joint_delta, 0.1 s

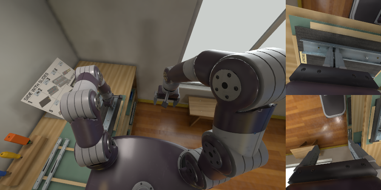R joints -24 10 9 121 0 40 24, 345 -61 332, 0 0 -100, 0 100 0, 94. L joints 20 40 52 70 -1 18 71, 417 321 59, 1 1 -100, -100 0 -1, 8. Torso joints 804. Base. Camera 12 12 888, 55 8 -83, 15 -99 0

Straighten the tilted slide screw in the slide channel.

R500500500500500501500500 L492500504500467496539498 B500500500
